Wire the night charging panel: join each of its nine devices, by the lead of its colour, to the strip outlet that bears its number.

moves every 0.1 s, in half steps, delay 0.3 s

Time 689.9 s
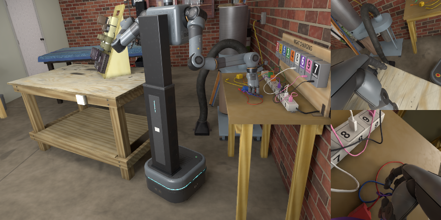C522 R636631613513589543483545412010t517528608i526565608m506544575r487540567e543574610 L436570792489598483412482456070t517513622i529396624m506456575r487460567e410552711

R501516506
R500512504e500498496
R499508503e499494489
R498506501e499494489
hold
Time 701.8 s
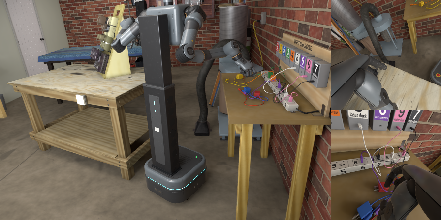C522 R629608631520593532557515419018t517523608i526570609m506544575r487540566e525557594 L436570792489598483412482456070t517513622i529396624m506456575r487460567e410552711

R498496528502486495500
R500498513501492497500
R500500504
hold
R500500500
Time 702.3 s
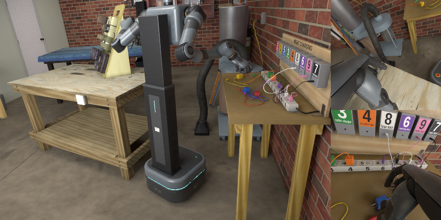C522 R628606645521591537576509435018t517523608i526570609m506544575r487540566e524555593 L436570792489598483412482456070t517513622i529396624m506456575r487460567e410552711

Rt500501500
R503500505502500499500t500505500i500495500
R508502512502496499500
R515504526501492497500t500500499i500499500e526512499
R523506542500488496500t501507497i500494497m500500499r500501499e538520501
R533510559500484496500t500499500i500499500m500500501r500500501e551530509
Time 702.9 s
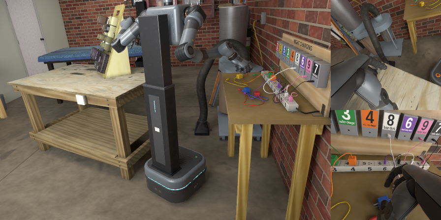C522 R628606646521590537576508436016t517524608i526569609m506544575r487540566e524555593 L436570792489598483412482456070t517513622i529396624m506456575r487460567e410552711

R543510575502480495500t500502500i499495499m500500499r500501500e563536516
R545512585502478495500t501510497i499489496m500500497r500500498e570538522
R548514590501476493500t500502500i500498500m500500499r500500499e573536527
R549514592503476492500t499498501i500505502m500500501r500500501e575534531
R551512591503476492500r500500502e574530533
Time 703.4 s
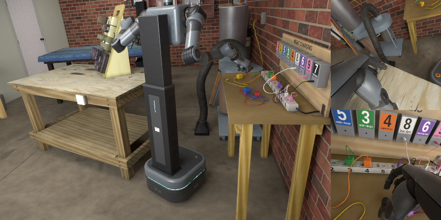C522 R635608659519589541584506446009t518528607i526564608m506544575r487540566e536562595 L436570792489598483412482456070t517513622i529396624m506456575r487460567e410552711

R551514591504476494500e574524538
R551512591504476494500t500498501e573520540
R548514590503474492500e570516544
R548514590501474493500e569512547
R549514592501476493500e570508553
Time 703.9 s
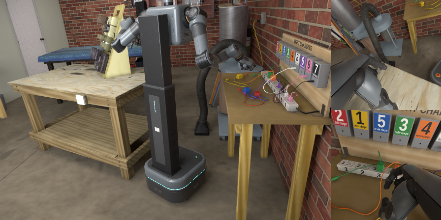C522 R649612684515587546594501467009t517528607i526565609m506544574r487540567e556571604 L436570792489598483412482456070t517513622i529396624m506456575r487460567e410552711

R551512591503476492500
R549516587504476494500
R548520581504478494500
R543526570502482495500
R539530557502486495500
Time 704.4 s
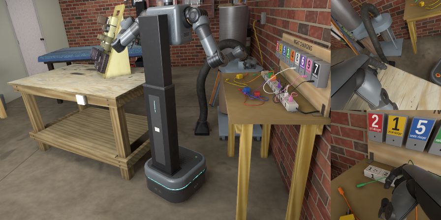C522 R662615709510586550599495490010t517528608i526565609m506544575r487540567e576574618 L436570792489598483412482456070t517513622i529396624m506456575r487460567e410552711

R533532540501490497500
R524534526501494497500
R516528515
R510520506500498500500
R505510502
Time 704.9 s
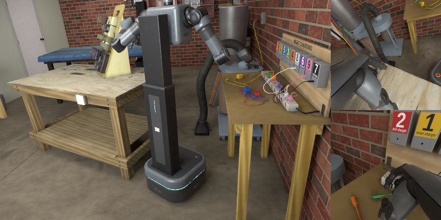C522 R673622727505585553599491505010t517528608i526565609m506544575r487540567e588573633 L436570792489598483412482456070t517513622i529396624m506456575r487460567e410552711

hold
hold
hold
R504506503
R511516508502498499500
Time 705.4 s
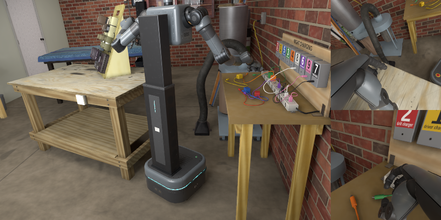C522 R676627730505585553599490507010t517528608i526565609m506544575r487540567e589573637 L436570792489598483412482456070t517513622i529396624m506456575r487460567e410552711

R518528514502494499500
R524534517502494499500
R523536516502494499500
R517532512
R509526505500498500500
R503520501
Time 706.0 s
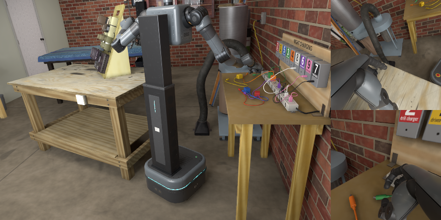C522 R680633733503584554599490511010t517528608i526565609m506544575r487540567e592572646 L436570792489598483412482456070t517513622i529396624m506456575r487460567e410552711

R500514500
R500510500
hold
R500502500
hold
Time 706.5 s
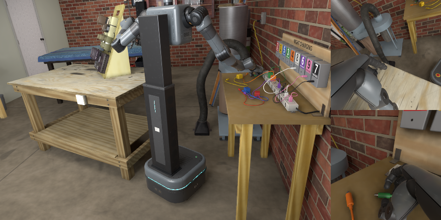C522 R682639734502584555599490512010t517528608i526565609m506544575r487540567e593571650 L436570792489598483412482456070t517513622i529396624m506456575r487460567e410552711

hold
R501504497t500502500i500498500
R503506496t500505500i500495500
R502508495
R502508495i499495500
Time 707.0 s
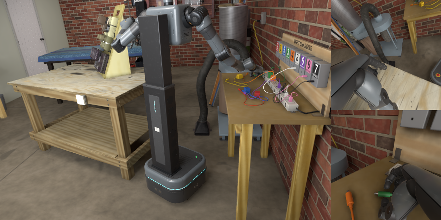C522 R682639734502584555599490512010t517528608i526565609m506544575r487540567e593571651 L436570792489598483412482456070t517513622i529396624m506456575r487460567e410552711

R503508496i500495500
Ri500495500
Rt499501501i500501500
Rt498502501i500502500
Rt498503501
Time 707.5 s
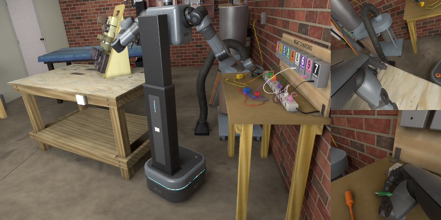C522 R682640734502584555599489512002t519533607i525559609m506544575r487540567e593571651 L435570792489598483412483456070t517513622i529396624m506456575r487460567e410552711

Rt498504500
Rt499504500
hold
Rt499500500i500497499
Rt499502498i499494497m500500498r500500498
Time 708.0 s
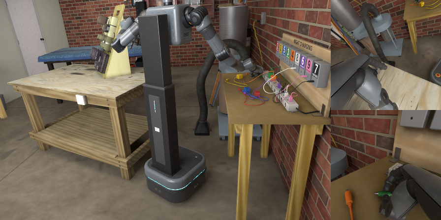C522 R682640734502584555599489512000t518536607i525559609m506544575r487540567e593571651 L435570792489598483412483456070t517513622i529396624m506456575r487460567e410552711

Rt500505497i499491496m500500497r500500497
R501504497t500509496i499489494
R501500497m500500497r500500497
R501492497t500510496i499489494m500500497r500500497
R499484498501502502500m500500497
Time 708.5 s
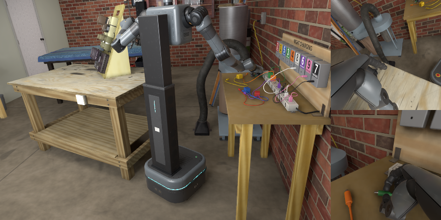C522 R682640734502584555599489512000t519536606i525559609m506544573r487540565e593571651 L436570792489598483412482456070t517513622i529396624m506456575r487460567e410552711

R495470503t501507497i499492496m500500497r500500497e505498473
R488460503502502504500t501505498i499494497m500500497e503498465
R484450503504504503500m500500497r500500497e500500462
R481444502504508505500m500500497r500501497
R482442500504510509500m500500497
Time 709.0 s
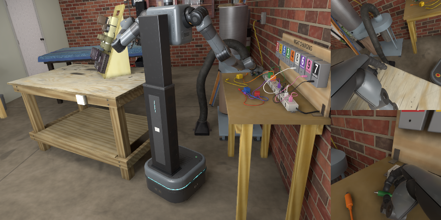C522 R681635733502584555599490511000t517536607i525558609m506544568r487541560e593571645 L436570792489598483412482456070t517513622i529396624m506456575r487460567e410552711

R482444495505512511500m500501498
R486452485510518515500r500501499
R491458473514526520500
R496468460518534527500r500501499
R501476451517538532500t502506497
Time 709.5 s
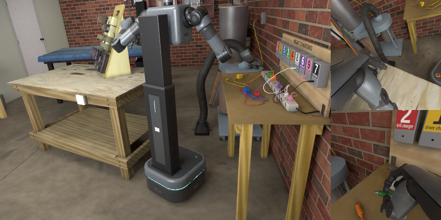C522 R676620733501581559600498501000t516536607i525558609m506544564r487541557e591572637 L436570792489598483412482456070t517513622i529396624m506456575r487460567e410552711

R503480443518542533500t502507497i500492496
R504484440521544534500t502508496i499491495e477508484
R504486440522546536500t502510495i499490494
R506484439522546536500t502511495i499489493
R504484440522546536500t502510496i499490494
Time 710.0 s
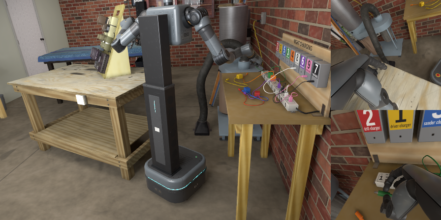C522 R676613722502572569593523473000t517536607i525558609m506545564r486543556e586574633 L436570792489598483412482456070t517513622i529396624m506456575r487460567e410552711

R504486438522544536500t502511495i499489493
R504486440522544536500
R504484440522546536500e490504503
R503484441520546537500
R503484441520544537500
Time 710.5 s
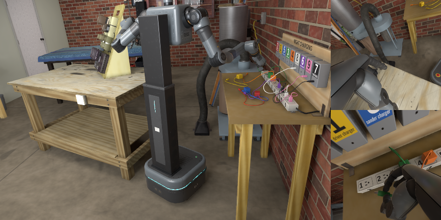C522 R678608704514557581557562446000t516536608i525558610m506545564r486543556e579577632 L436570792489598483412482456070t517513622i529396624m506456575r487460567e410552711

R504484440522544536500
R504484440522546536500
R503484443522546536500
R506484444521544534500
R512486447518540533500
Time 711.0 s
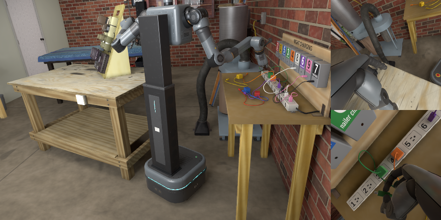C522 R679604689530548582512584447000t516536607i525558610m506545564r486543556e577578634 L436570792489598483412482456070t517513622i529396624m506456575r487460567e410552711

R519486453517536532500
R530490461515532526500e537486507
R539494470512526521500
R541496478509520514500
R536496487504514509500
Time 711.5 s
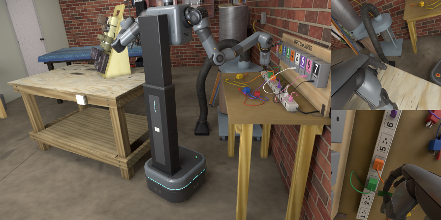C522 R682599674547545576466589468000t516536607i525558610m506545564r486543556e581577638 L436570792489598483412482456070t517513622i529396624m506456575r487460567e410552711

R525498492503508505500
R516500497502504504500t502508496i499492495m500500499
R508500498t502505498i500495497
hold
hold
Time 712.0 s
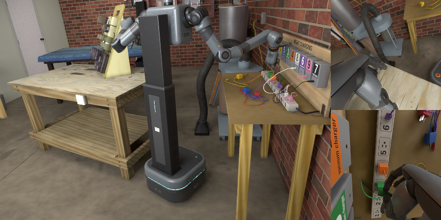C522 R691599669553546571451585482000t516536607i525558610m506545564r486543556e590573640 L436570792489598483412482456070t517513622i529396624m506456575r487460567e410552711

R502500499498498496500
R505498497498496492500
R510498493497494484500
R514498491496490478500
R514498491494488474500
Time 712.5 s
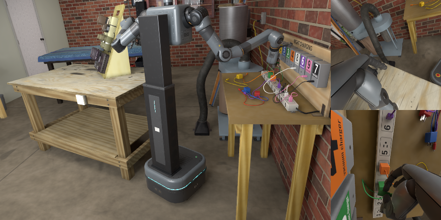C522 R693599669553546571452586481000t517536608i525558610m506545563r486543556e591572640 L436570792489598483412482456070t517513622i529396624m506456575r487460567e410552711

R514498491494490474500
R510500493498492481500
R507498497498494487500
hold
hold
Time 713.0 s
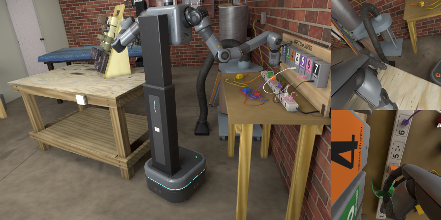C522 R696598667556538574470592475000t517536608i525558610m506545563r486543556e588574637 L436570792489598483412482456070t517513622i529396624m506456575r487460567e410552711

hold
hold
hold
hold
hold
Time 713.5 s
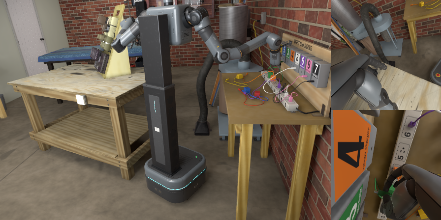C522 R697598666556536575476593473000t517536608i525558610m506545563r486543556e587574636 L436570792489598483412482456070t517513622i529396624m506456575r487460567e410552711

R509500500500498500500
R517500498501494502500
R521500497
R522500494
R518500496500498500500
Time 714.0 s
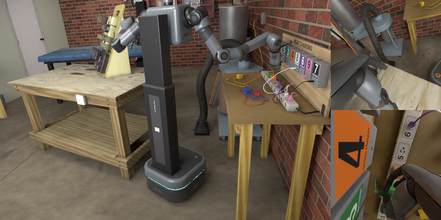C522 R698598666555536575476593473000t517536608i525558610m506545563r486543556e588574637 L436570792489598483412482456070t517513622i529396624m506456575r487460567e410552711

R514500498
R510500497
R506498499
Rt501506497i500493496
R504500498t501507496
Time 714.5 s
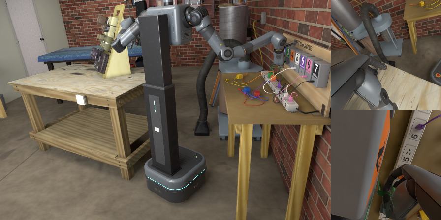C522 R703598666552536577476593473000t517536608i525558610m506545563r486543556e594570637 L436570792489598483412482456070t517513622i529396624m506456575r487460567e410552711

Rt501508496i499491495
Rt502509495i499490494
Rt503511495i499489493m500500501
R504498498t504516491i499484489r500500501
R507498497t504518490i499482488
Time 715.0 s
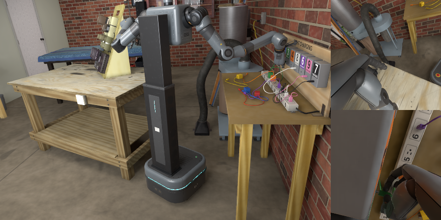C522 R703598666553536577476593473000t516537607i525558610m506545563r486543556e594570637 L436570792489598483412482456070t517513622i529396624m506456575r487460567e410552711

R509498496
R511496495
Ri498481487
hold
hold
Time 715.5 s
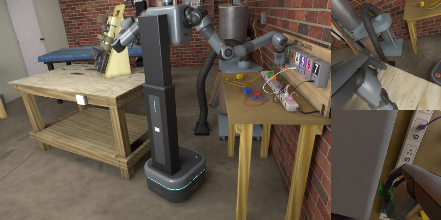C522 R704597665552536577476593473000t515538607i525558610m506545564r486543557e595570637 L436570792489598483412482456070t517513622i529396624m506456575r487460567e410552711

R509496496t507518490i499479485r500500499
R513494496t507519488i498478483
R515492495
R514494498
hold
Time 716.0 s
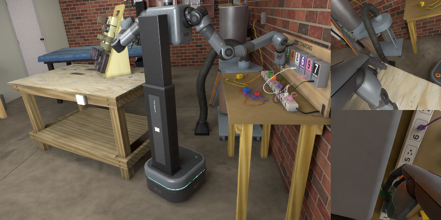C522 R704598665552536577476593473000t514539607i525558610m506545564r486543557e595569637 L436570792489598483412482456070t517513622i529396624m506456575r487460567e410552711

R512492497
hold
hold
R514492498
R519492498
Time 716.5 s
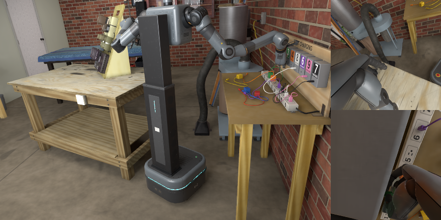C522 R705597665552536577476593473000t513539606i525558610m506545564r486543556e596568637 L435570792489598483412483456070t517513622i529396624m506456575r487460567e410552711

hold
R514490498t510518489
hold
hold
R512492497500502496500
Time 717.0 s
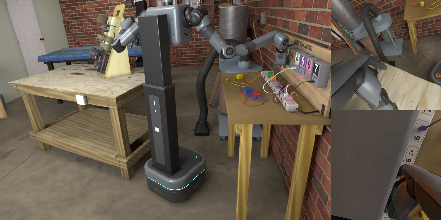C522 R706598665552536577475593473000t512540606i525558610m506545564r486543556e597568637 L436570792489598483412483456070t517513622i529396624m506456575r487460567e410552711

R510494497500504496500
R504496498500506496500
R500498500500506496500
R497500499500504496500
R497500499501504497500
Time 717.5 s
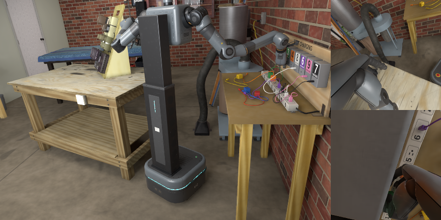C522 R706598665554536576476593474000t513540606i525558610m506545564r486543556e596569637 L436570792489598483412482456070t517513622i529396624m506456575r487460567e410552711

hold
hold
hold
R499498498
Rt508515492i499482488
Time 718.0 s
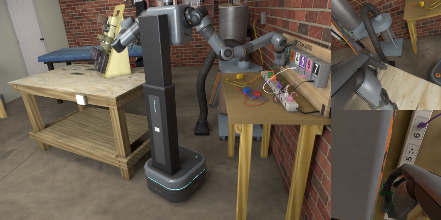C522 R705598665557534575477594475000t513539607i525558610m506545564r486543556e594570638 L436570792489598483412482456070t517513622i529396624m506456575r487460567e410552711

Rt503505498i500493497
Rt500499500i500501500
hold
Rt500498500i500502500
Rt500497500i500502500
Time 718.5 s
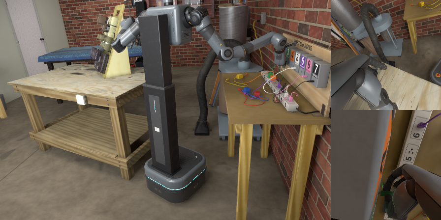C522 R705598665557534574477594475000t513539607i525558610m506545564r486543556e594570637 L436570792489598483412482456070t517513622i529396624m506456575r487460567e410552711

Rt501493500i501506499m500500502r500499502
Rt502490501i501507499m500499505r500499505
Rt503492501i501505499m500500506r500497506
Rt502495500m500500506r500498506
Rt502498500m500500506r500499505
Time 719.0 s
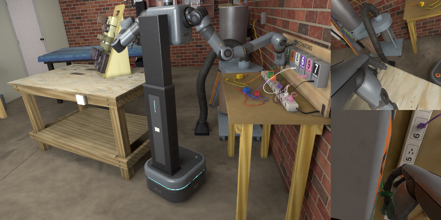C522 R705598665557534574477594475004t514534607i525563610m506545565r487542557e594570637 L436570792489598483412482456070t517513622i529396624m506456575r487460567e410552711

Rr500500504
Rm500500503
Rr500500502
R499500498m500500501
R494498496
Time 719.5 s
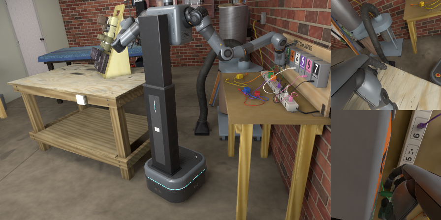C522 R705598665557534574477594475012t517527608i526566609m506544574r487540566e594570637 L436570792489598483412482456070t517513622i529396624m506456575r487460567e410552711

R488496494
R480494490
R472490484
R466490481
R468490484e473512482
R476494487
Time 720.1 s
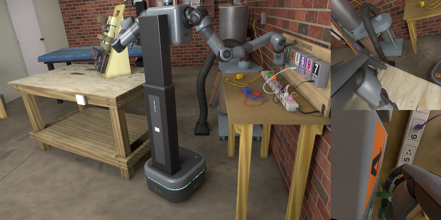C522 R702597663557534574477594475012t517527608i526566609m506544575r487540567e590573636 L436570792489598483412482456070t517513622i529396624m506456575r487460567e410552711

R485496492
hold
hold
R500500500
hold
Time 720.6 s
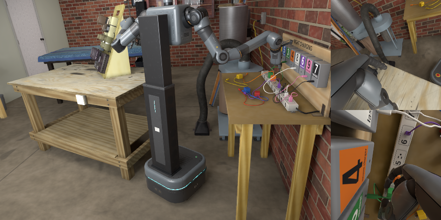C522 R695595660557534574477594475012t517527608i526566609m506544575r487540567e585575633 L436570792489598483412482456070t517513622i529396624m506456575r487460567e410552711

hold
R502502504500500504500
R506504508503502510500
R511506514503506516500
R514508520504508522500
R514510520504510527500
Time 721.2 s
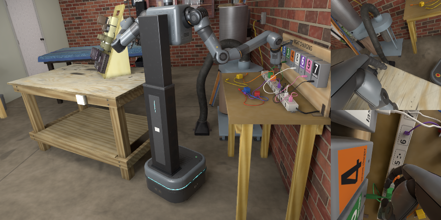C522 R695595660557535574475593475012t517527608i526566609m506544575r487540567e586574633 L436570792489598483412482456070t517513622i529396624m506456575r487460567e410552711

R514510520504510527500
R511508514503506521500
R507506510502504513500
hold
hold
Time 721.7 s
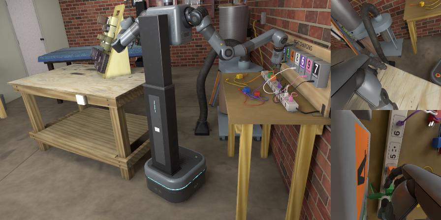C522 R699598665553545572452586482012t517527608i526566609m506544575r487540567e597568639 L436570792489598483412482456070t517513622i529396624m506456575r487460567e410552711

hold
R500500500
Rt500503500i500497500
Rt500505500i499495500
hold
Ri499495500
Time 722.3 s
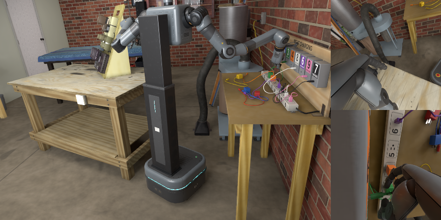C522 R699598666553546571450585482011t517527608i526566609m506544575r487540567e598568640 L436570792489598483412482456070t517513622i529396624m506456575r487460567e410552711

Ri499495500
Rt500501500i499495500
Rt500501500i499495500
Rt500503500i499494500
Rt500504500i499494500
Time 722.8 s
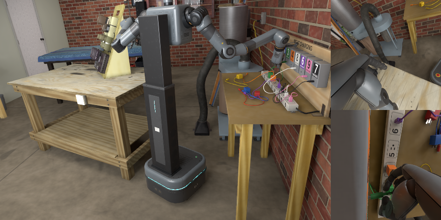C522 R699598666553546571450585482002t517532608i525558609m506544575r487540567e598568640 L436570792489598483412482456070t517513622i529396624m506456575r487460567e410552711

Rt500504500
Rt501502499i500498498
Rt502505496i500495495m500500498r500501498
Rt502509495i499492493m500500497r500500497
Ri499491494
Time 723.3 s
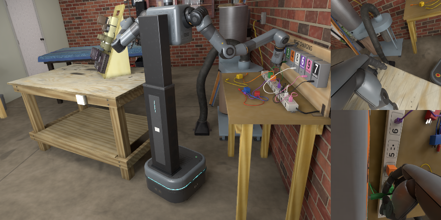C522 R699598666553546571450585482000t517534609i524553611m506544575r487540567e598568640 L436570792489598483412482456070t517513622i529396624m506456575r487460567e410552711

Ri499492495m500500497r500500497
Rt502506497i499494497m500500497r500500497
Rt502506498m500500497r500500497
Rt502507497i499494497m500500497r500500497
Rt502506497m500500497r500500497
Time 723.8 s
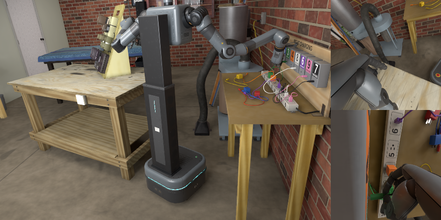C522 R699599666553546571450585482000t516535607i524552608m506544570r487540562e598568640 L436570792489598483412482456070t517513622i529396624m506456575r487460567e410552711

Rt502507497i499493497m500500497
Rt502508496i499492496m500500497r500501498
Rt503511495i499490494m500500497
R504496503t504517490i499484489
R506494504t505519488i499482487m500501499r500501499
